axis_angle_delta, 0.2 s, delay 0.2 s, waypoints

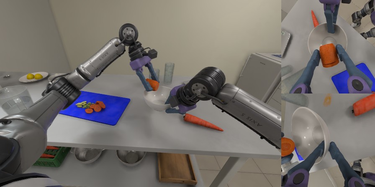R 503 173 1011, 28 51 -81, -40 -71 -59, 4. L 524 266 1084, 9 -48 -87, -99 -1 -10, 46. Camera 115 50 1329, 70 47 -54, 56 -83 0

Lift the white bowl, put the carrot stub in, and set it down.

right position: 0.0 0.0 0.0; rotation: 0.84 -0.53 0.06 0.3; gripper: 0.0
left position: 0.7 -2.3 -0.1; rotation: -0.01 0.01 -1.00 2.3; gripper: 4.1
